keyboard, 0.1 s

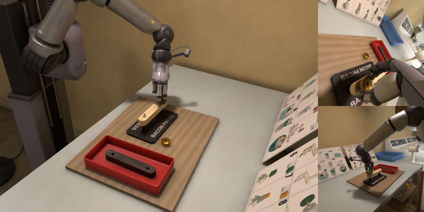R 24 466 777, 0 100 0, -11 0 -99, 35, tips 13 16 104, 21 64 106, 5 64 106, -8 35 50. Base. Camera 559, 1 54 84, 100 -3 0

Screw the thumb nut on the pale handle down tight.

> a1 q11 ring 0 0 1
